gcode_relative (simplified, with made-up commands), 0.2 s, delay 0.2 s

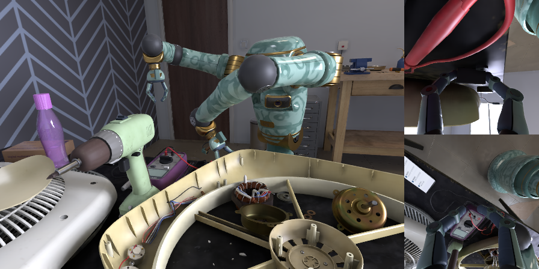R 399 -215 197, 0 0 -100, -94 33 1, 14, tips 0 -12 96, 0 12 97. L 320 42 12, -11 63 -77, -98 -17 0, 30, tips 0 20 96, 0 -21 97. Camera 787 506 323, -59 -75 -31, -77 63 -5

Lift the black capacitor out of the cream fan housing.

T1 G91 G1 X0.0 Y0.0 Z0.0 A0.0 B0.0 C0.0 S13.9
T2 G91 G1 X0.3 Y-0.2 Z0.3 A0.0 B0.0 C0.0 S48.2
T2 M100 (thumb) 0.0 4.9 -0.3
T2 M100 (index) 0.0 -4.8 0.1
